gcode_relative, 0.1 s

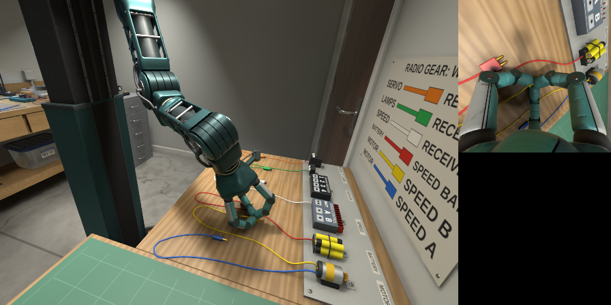R 482 -256 11, 51 -4 -86, 37 -89 26, 6, tips 0 -12 137, 6 3 133, -12 7 137. Base. Camera 457 -636 353, -12 90 -42, 99 15 5

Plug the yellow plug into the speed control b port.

G91 G1 X3.1 Y0.8 Z14.0 A-4.5 B1.4 C0.6 S0.0
